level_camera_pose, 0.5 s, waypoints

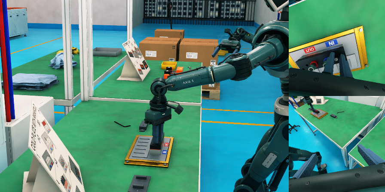R 459 356 2249, -56 57 -60, -73 0 69, 110. L 60 553 1420, 0 100 0, -63 0 -78, 15. Base. Camera 626, 0 26 97, 100 -2 0
R615589812444557440427500569110 L515638605500600500437500422015 B500500500

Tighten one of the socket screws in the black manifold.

L515638605500600500408500461000
